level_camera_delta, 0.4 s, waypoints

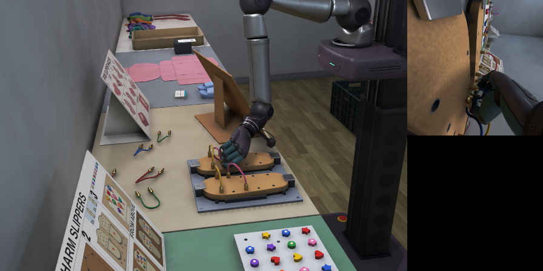R 23 647 1185, -82 56 -15, 13 -9 -99, 0, tips 16 36 106, 18 56 109, 7 45 63, -10 43 56, -22 42 51. Base. Camera 689, -2 42 91, 100 4 0

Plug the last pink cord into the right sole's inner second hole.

R501490507506499487500t503514493i503486491m500500500r500500500l500500499 B501500500
